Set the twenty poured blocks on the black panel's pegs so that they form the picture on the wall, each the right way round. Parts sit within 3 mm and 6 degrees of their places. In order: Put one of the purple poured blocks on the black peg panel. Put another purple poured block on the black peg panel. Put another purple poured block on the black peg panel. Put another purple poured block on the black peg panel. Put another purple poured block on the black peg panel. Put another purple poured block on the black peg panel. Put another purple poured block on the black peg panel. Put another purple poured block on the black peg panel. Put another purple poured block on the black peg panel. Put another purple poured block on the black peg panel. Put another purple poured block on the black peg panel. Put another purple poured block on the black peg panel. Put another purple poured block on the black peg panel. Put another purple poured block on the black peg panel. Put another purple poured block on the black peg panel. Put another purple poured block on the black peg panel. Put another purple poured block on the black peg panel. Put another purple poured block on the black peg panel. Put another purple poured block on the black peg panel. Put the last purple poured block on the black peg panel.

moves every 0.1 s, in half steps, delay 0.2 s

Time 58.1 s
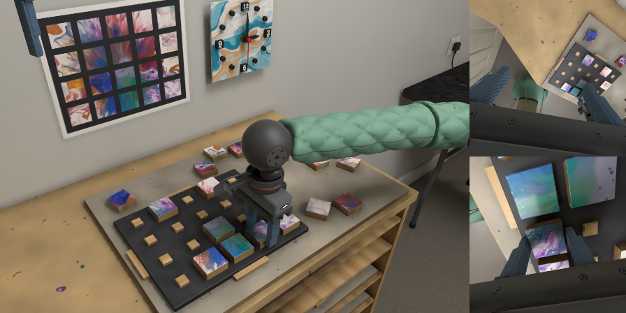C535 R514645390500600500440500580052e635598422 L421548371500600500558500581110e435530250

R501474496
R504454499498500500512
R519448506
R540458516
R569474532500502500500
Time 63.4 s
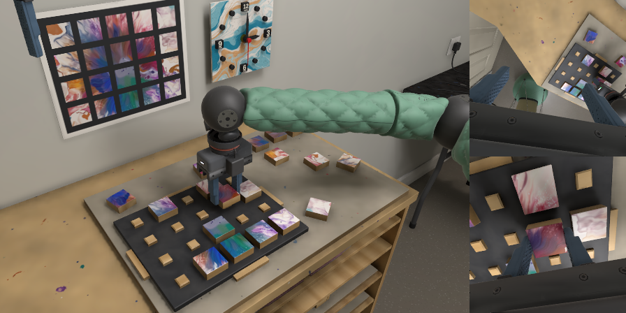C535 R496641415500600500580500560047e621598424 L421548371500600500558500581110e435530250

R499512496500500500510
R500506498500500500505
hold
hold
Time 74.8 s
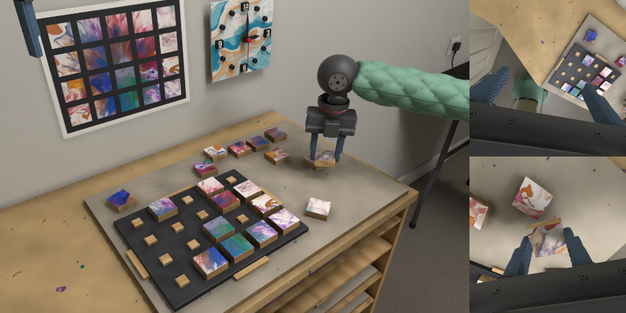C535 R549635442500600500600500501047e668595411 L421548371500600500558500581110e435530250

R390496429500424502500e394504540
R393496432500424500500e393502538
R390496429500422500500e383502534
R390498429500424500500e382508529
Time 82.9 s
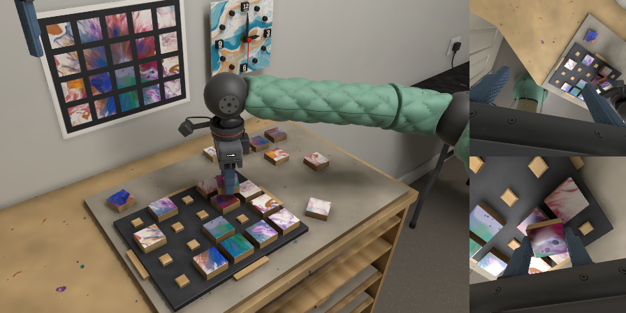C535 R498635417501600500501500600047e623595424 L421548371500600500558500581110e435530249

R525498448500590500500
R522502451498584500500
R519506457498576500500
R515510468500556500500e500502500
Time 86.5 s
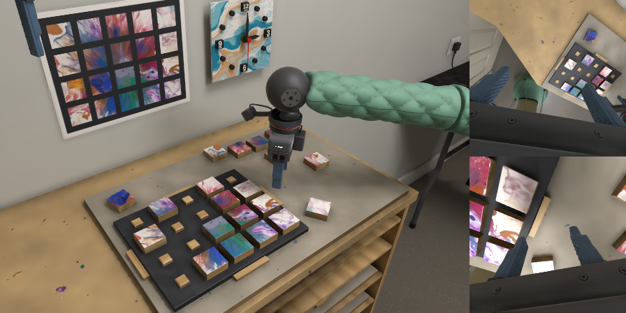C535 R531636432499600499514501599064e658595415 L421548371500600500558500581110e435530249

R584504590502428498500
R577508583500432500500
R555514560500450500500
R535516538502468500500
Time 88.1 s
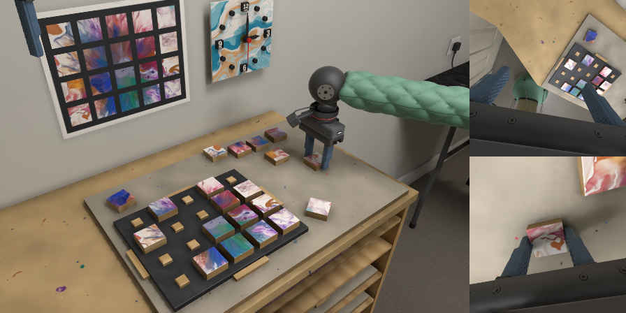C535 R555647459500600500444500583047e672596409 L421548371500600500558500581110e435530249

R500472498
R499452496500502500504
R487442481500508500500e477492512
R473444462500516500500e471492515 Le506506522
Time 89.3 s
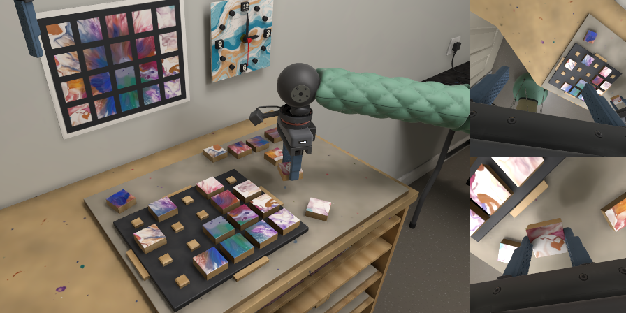C535 R531635430501600501486499599047e658595415 L421548371500600500558500581110e435530249

R421496396500546500500
R420496398500546500500
R419498396500546500500
R419496396500546500500e388502518
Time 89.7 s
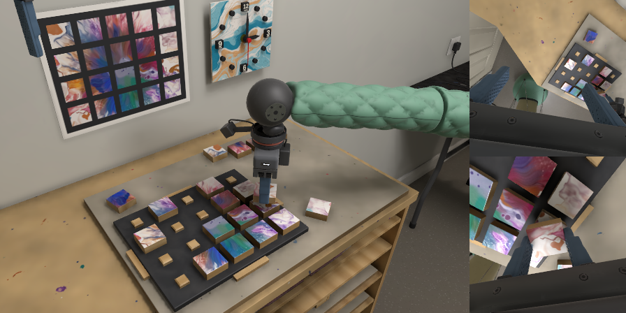C535 R513635407501600500522499597047e637595422 L421548371500600500558500581110e435530250

R421496396500546500500e387500512
R423496397500546502500e386500508
R421498394500546502500
R422498399500544502500
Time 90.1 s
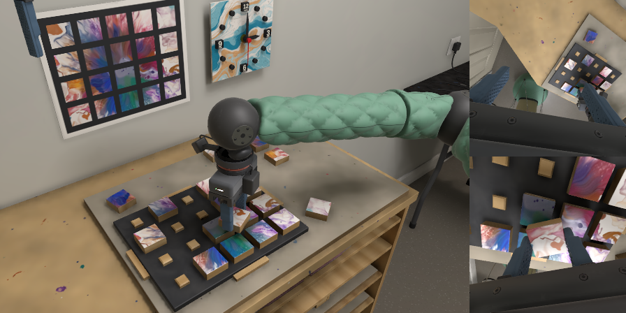C535 R498635389501600500549499587047e621595424 L421548371500600500558500581110e435530250

R427502406498542500500
R434506413500538500500e392506489
R452510435500528500500e422504491
R472510458500518502500
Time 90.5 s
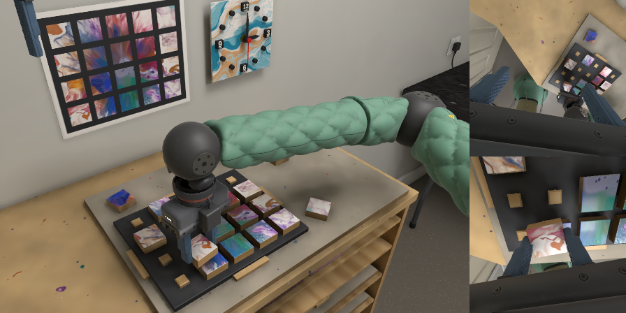C535 R482636369501600500573500568047e597595424 L421548371500600500558500581110e435530250

R488508479
hold
hold
hold
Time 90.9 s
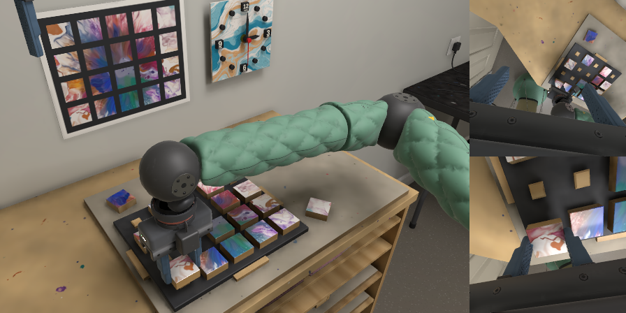C535 R477639362500600499580500560047e586596422 L421548371500600500558500581110e435530250

R498506498
R498518500502500500500
R500522500
R500518498
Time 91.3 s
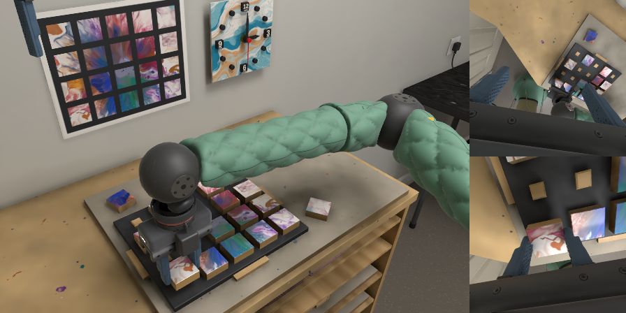C535 R476640362500600500580500560047e586597422 L421548371500600500558500581110e435530250

R501514496
R501510496500500500510
R500510498500500500505
R500500498
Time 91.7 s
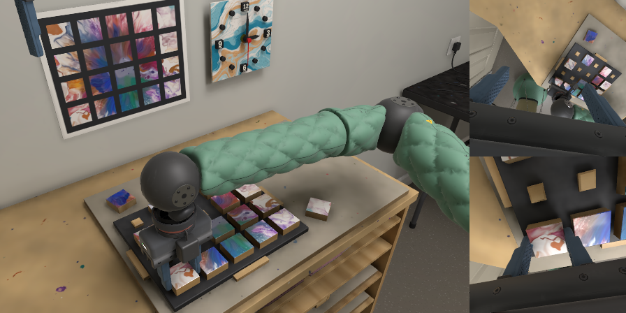C535 R477644362500600500580500560047e586598422 L421548371500600500558500581110e435530250

hold
hold
hold
hold
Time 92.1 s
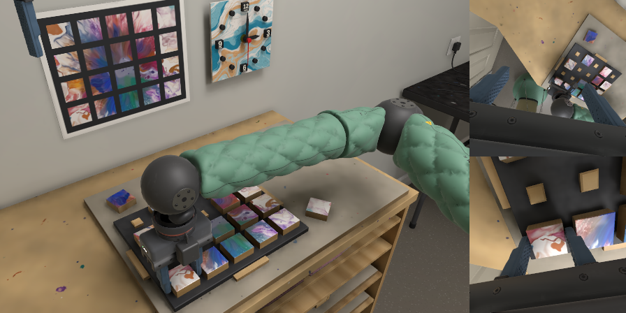C535 R476645362500600500580500560052e586599422 L421548371500600500558500581110e435530250

hold
R500476498
R502456498502500500512
R516448509502498500500
R536458522500492500500
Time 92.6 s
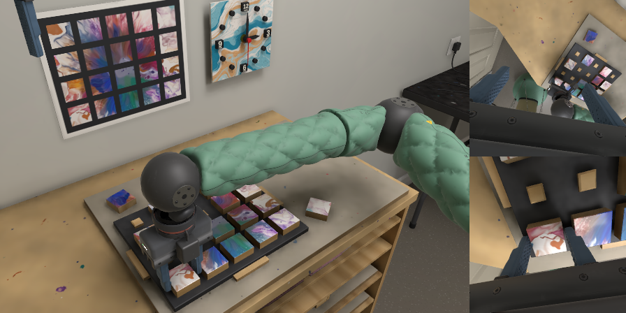C535 R477642363500600500580500560052e586598422 L421548371500600500558500581110e435530250

R569474544500486500500
R591488563500480500500e610498512
R605496574500478500500e629500507
R607496575500476500500e633500500
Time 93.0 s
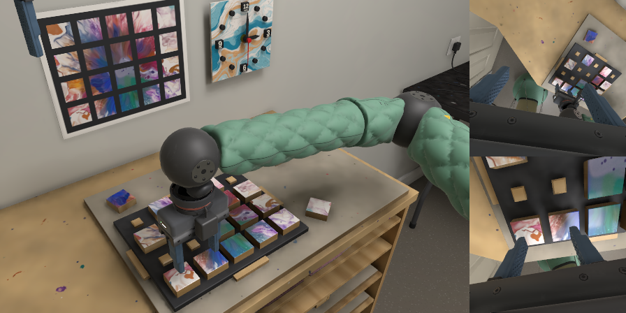C535 R486636369500600501576500565064e595595424 L421548371500600500559500581110e435530250

R606498570500476498500
R604496572500476498500
R607498575500476498500
R606496572500478500500
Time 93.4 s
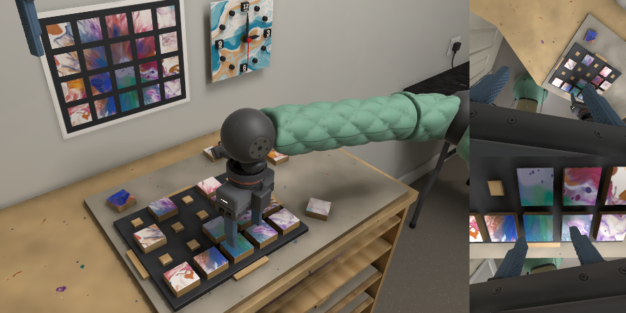C535 R511635386500600500562500578064e630595423 L421548371500600500558500581110e435530249

R609498575500478500500
R604498570500478500500
R599502567502478498500
R588508560502480498500
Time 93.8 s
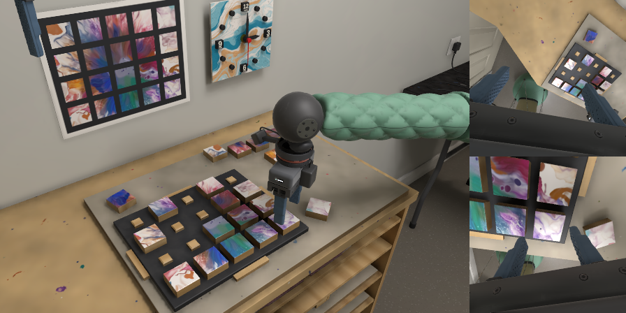C535 R530636400499600500550500586064e651595418 L421548371500600500558500581110e435530250

R565516544500486498500
R541516529500490500500
R518512512
hold
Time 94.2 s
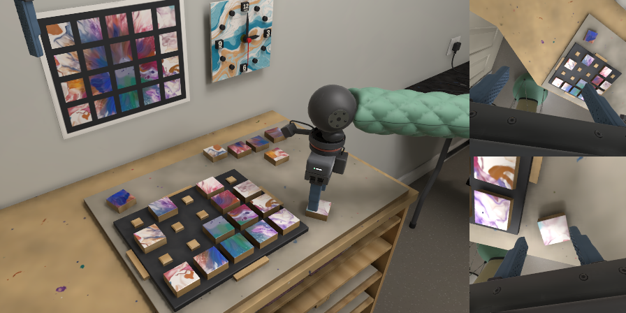C535 R547639412500600500538500592064e673595409 L421548371500600500558500581110e435530250

hold
hold
R501514496
R501534496500500498500
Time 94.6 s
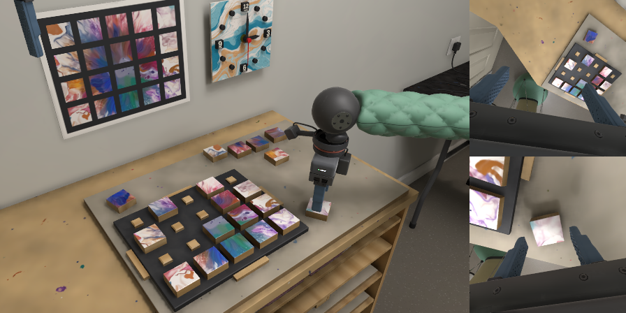C535 R548640412500600500538500593064e674595408 L421548371500600500558500581110e435530250

R501538496
R501528496500500500476
R500512498
hold
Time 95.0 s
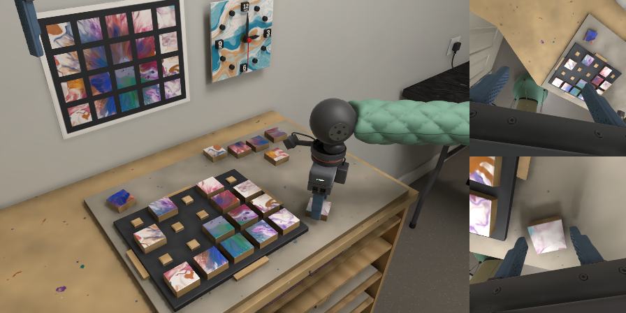C535 R548647412500600500538500593064e674596408 L421548371500600500558500581110e435530250

hold
R501492496
R501474496
R498452498500502500500
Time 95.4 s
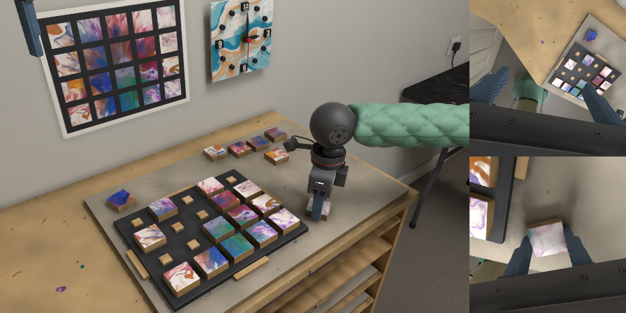C535 R548647412500600500538500592047e674596408 L421548371500600500558500581110e435530250

R489442504500514500504
R474444509500530500500
R453462519500556500500e441496529 Le508508522
R437480528500578500500e426496534
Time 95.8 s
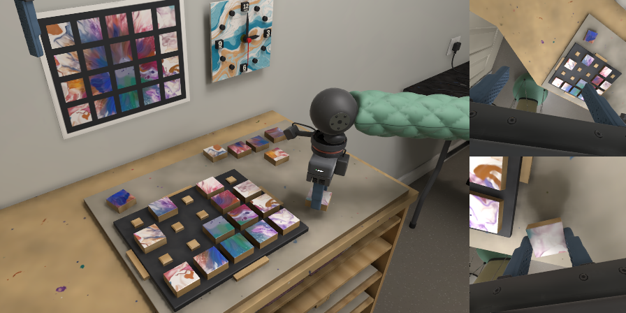C535 R546639413500600500544500590047e673595408 L421548371500600500558500581110e435530250

R428490533500588500500
R426496532500592500500
R426496534502592500500
R426496532502592500500
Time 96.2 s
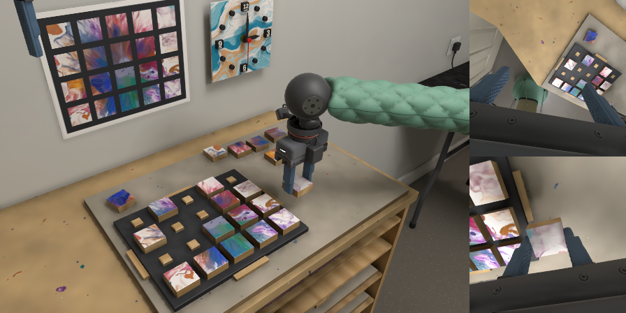C535 R532635420501600499588500548047e657595416 L421548371500600500558500581110e435530250

R426496532502592500500e417502526
R426496532502592500500e416498522
R428494533502592500500e419500518
R428498533500590500500e419506516
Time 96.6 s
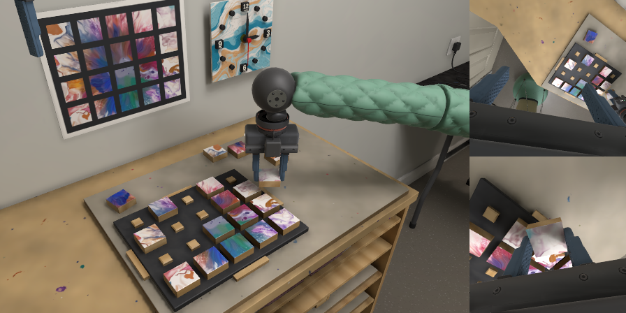C535 R519635427501600499600499493047e645595419 L421548371500600500558500581110e435530249

R431502531500586502500e420506514
R438506526502578500500
R453510519502560500500
R471512511502538500500
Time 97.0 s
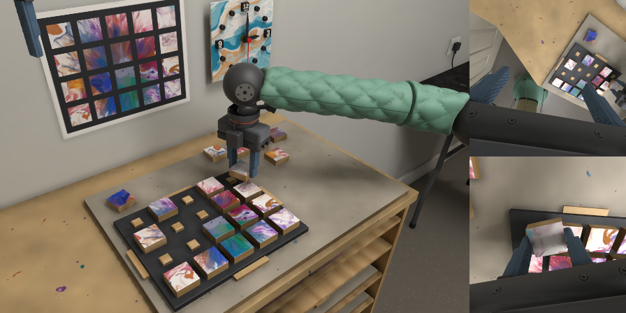C535 R502636435500600499573499431047e628595423 L421548371500600500558500581110e435530249

R489506504
R498500500502506500500
hold
R501496496500500500500
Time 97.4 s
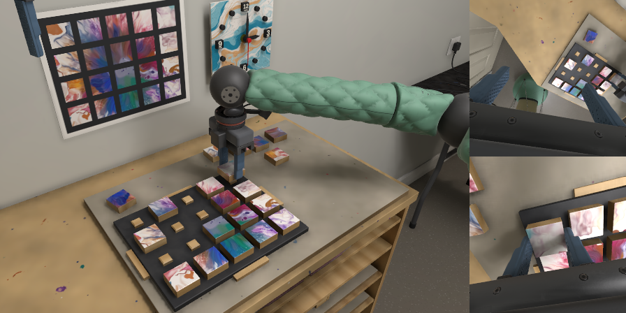C535 R499638437500600500560500420047e624596424 L421548371500600500558500581110e435530249

R499498496
R500508498
R500518498
R502520498
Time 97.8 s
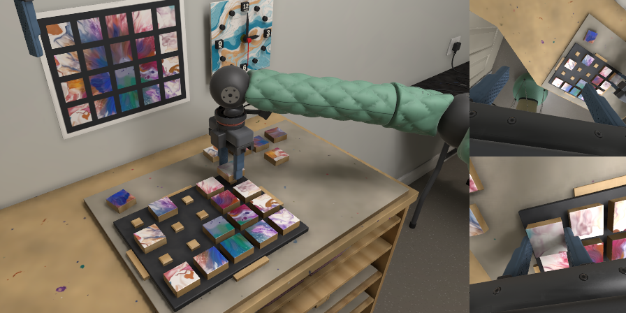C535 R498639436500600500560500420047e624596424 L421548371500600500558500581110e435530249

R500516498
R500512498
R499510496500500502510
R501504496500500500505
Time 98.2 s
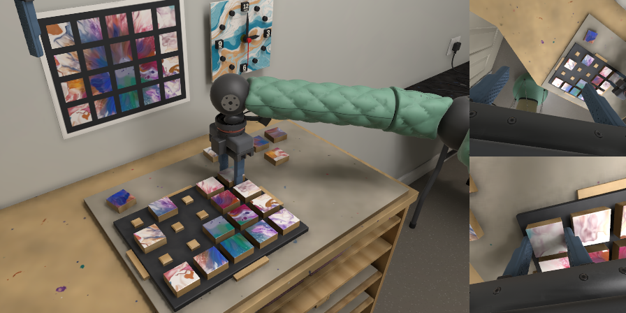C535 R499644437500600500560500420047e624598424 L421548371500600500558500581110e435530249

hold
hold
hold
hold
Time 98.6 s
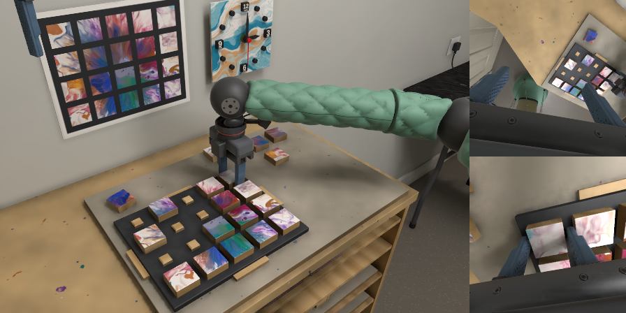C535 R499645437500600499560499420052e624598424 L421548371500600500558500581110e435530249

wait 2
R500476498502500502500
R500456502502500502512
R504448519e483484503
R507456544
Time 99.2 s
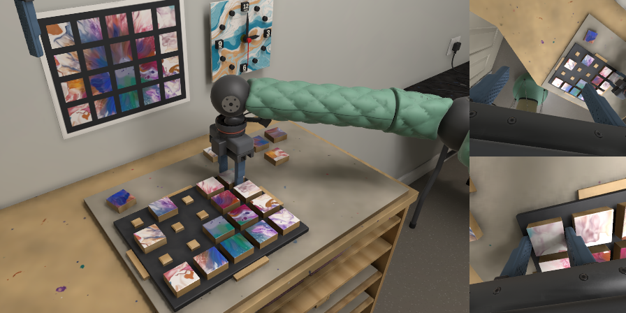C535 R499641437499600500560500420052e625597423 L421548371500600500558500581110e435530249

R513472586
R518490616500502500500
R521504629
R519510618e473502503
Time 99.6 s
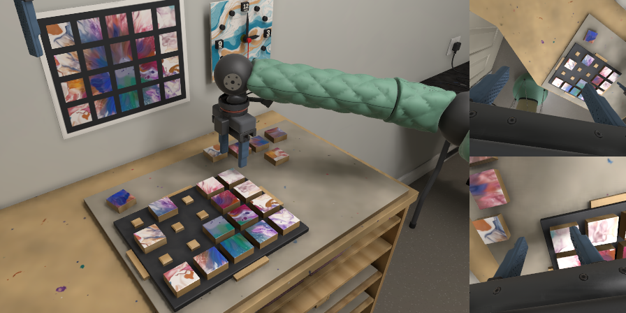C535 R500635449499600500560500420064e624595424 L421548371500600500558500581110e435530249

R515514589
R510512553
R506508522
R503500507
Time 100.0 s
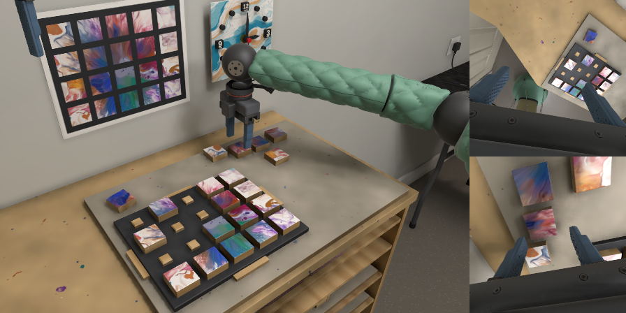C535 R504638471499600499559500419064e622595424 L421548371500600500558500581110e435530249

hold
hold
R499518496502502498500
R498538498
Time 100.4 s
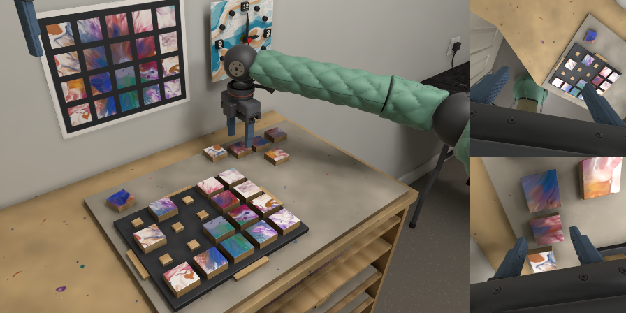C535 R504639473499600500559500419064e622596424 L421548371500600500558500581110e435530249

R500540498
R502526498500500500476
R501512496
hold
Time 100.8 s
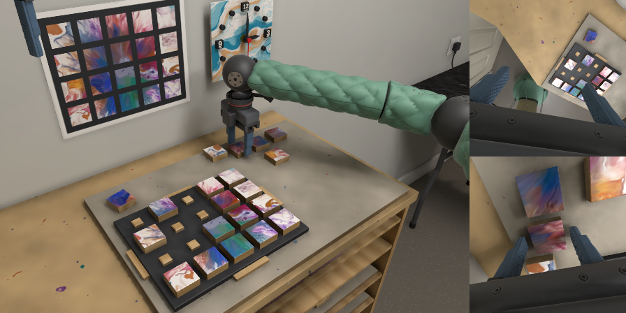C535 R504646473500600501558500419064e622598424 L421548371500600500558500581110e435530249

hold
hold
hold
R500492498
R500472498500500500504
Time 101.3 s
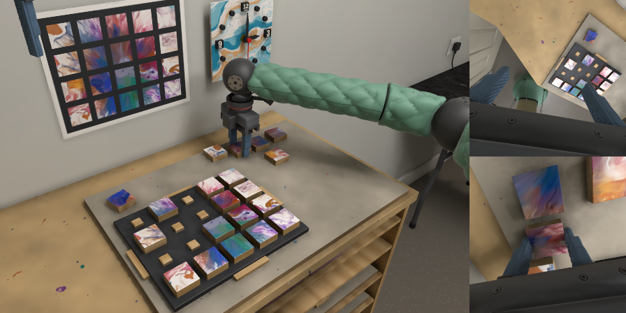C535 R504648473500600501558500419047e622599424 L421548371500600500558500581110e435530249

R501450496500498500500
R496440487500486500500
R491444476500468500500e475484503
R479462461500442500500e473488503
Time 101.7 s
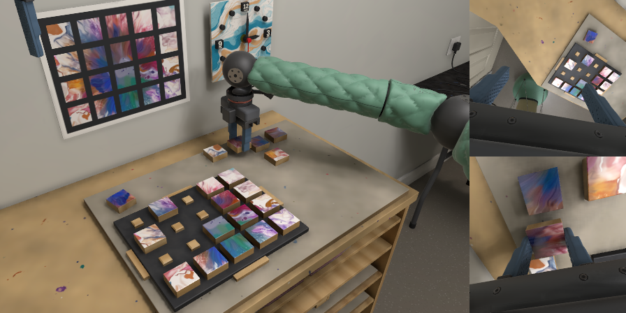C535 R504640473500600500561500421047e621597424 L421548371500600500558500581110e435530249

R473478450500422500500e471496502
R469492441500410498500e469504502
R469494441500408500500e469506502
R469496439500408500500e469506502
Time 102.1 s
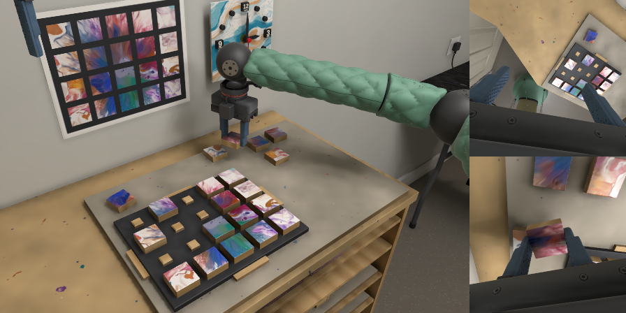C535 R499636464500600501592500460047e619594424 L421548371500600500558500581110e435530249

R471496441500408500500e469506502
R471494441500406500500e467504502
R469494439498404500500e465506501
R469496439500406500500e463506501
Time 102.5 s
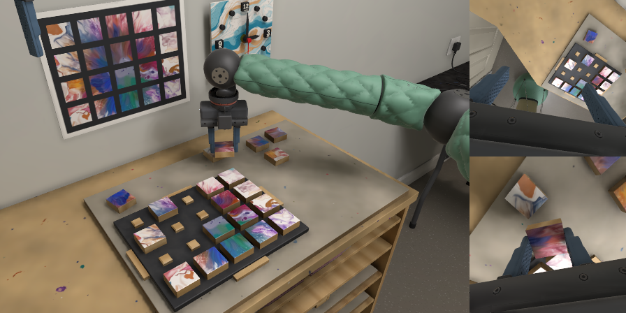C535 R493636454500600501599500516047e617594424 L421548371500600500558500581110e435529249

R469496441500408500500e463508501
R471496441500408500500e461506500
R469496439500406500500e459508500
R469496439500406500500e459506500
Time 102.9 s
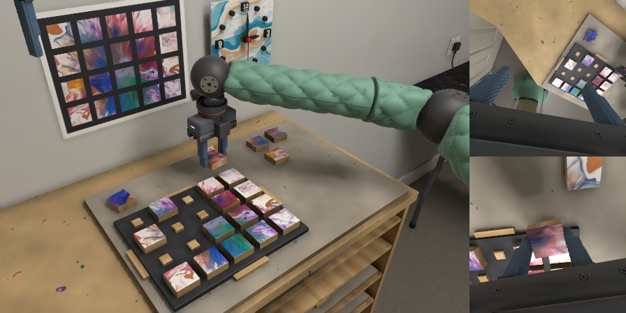C535 R487636442499600500568500573047e613594424 L421548371500600500558500581110e435529249

R469496439500404500500e457506500
R471496443500408500500e457504500
R469498441500406500500e455506499
R473502444500412500500e458508498
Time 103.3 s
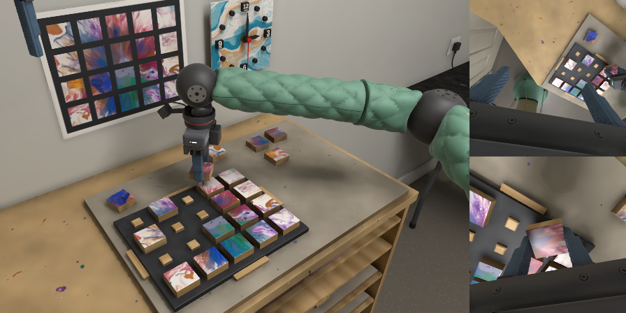C535 R480636429499600500499500600047e606594424 L421548371500600500558500581110e435529249

R474506448500420500500
R482510460500440500500
R489512475500462500500
R496506489
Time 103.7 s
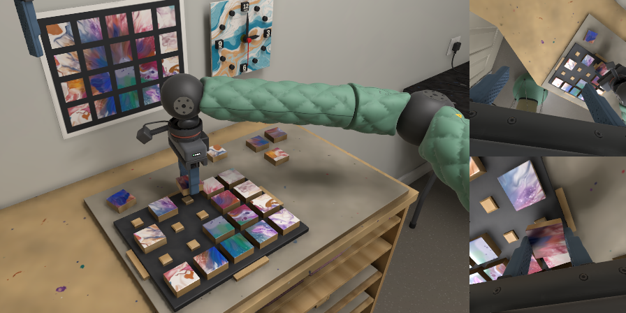C535 R475637420500600500450500587047e601595424 L421548371500600500558500581110e435529249

R499500494500494500500
hold
hold
R500508498
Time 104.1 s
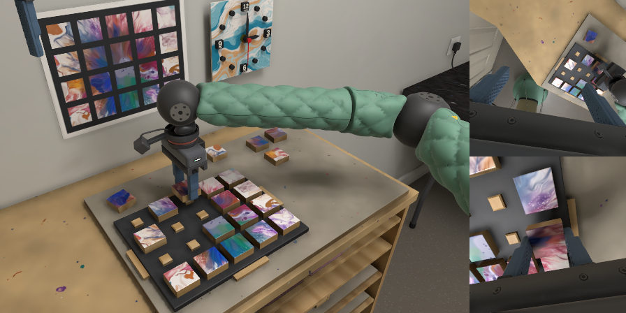C535 R474639418500600500440500580047e600596424 L421548371500600500558500581110e435529249

R502518498
R502524498
R500518498
R500512498
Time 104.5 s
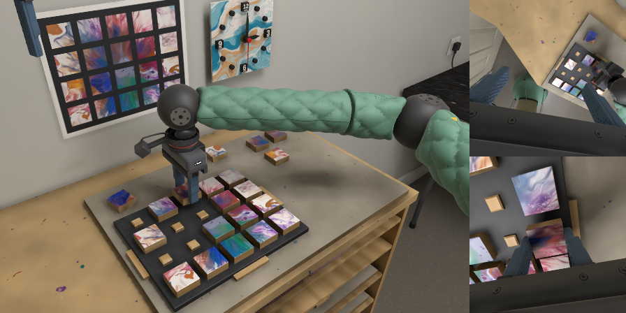C535 R474642418500600500441500580047e600597424 L421548371500600500558500581110e435529249

R501508496500500500510
R501504496500500500505
hold
hold
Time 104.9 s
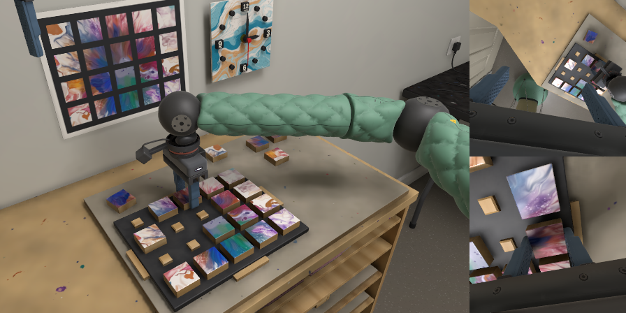C535 R474645418500600499441500580055e600599424 L421548371500600500558500581110e435529249

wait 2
R500474498502500500500
R504454501502500500512e488484500
R513446515
R529456536
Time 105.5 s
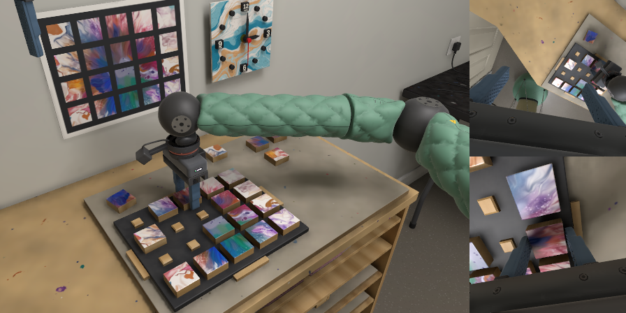C535 R474642418500600500441500580052e600597424 L421548371500600500558500581110e435530249

R556470568500502500500
R575486595500504500500e556500503
R586496609500506500500e563500500
R584498609e557502499
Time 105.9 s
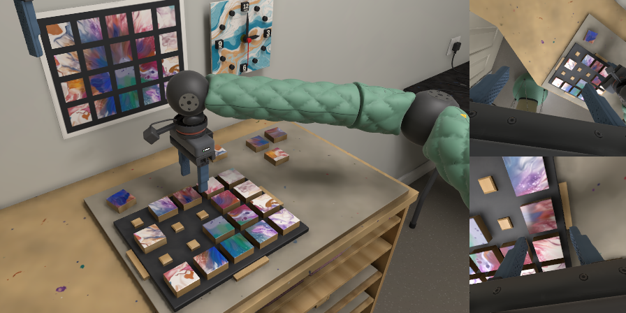C535 R480635425500600500441500581064e606595424 L421548371500600500559500581110e435530249

R584496609502504498500e551504498
R586496611502504498500e546504495
R586494611500506500500e542504496
R584496609e531504496
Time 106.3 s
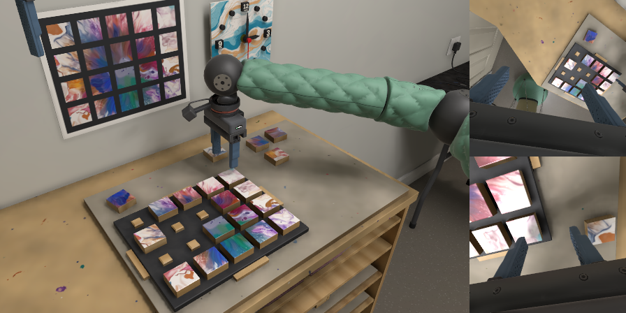C535 R499636451500600500444500583064e624594424 L421548371500600500558500581110e435529249

R584496609502504500500e525504497
R585498607502504498500e519504498
R582502602502504498500e511506498
R572508590502504500500e502506500
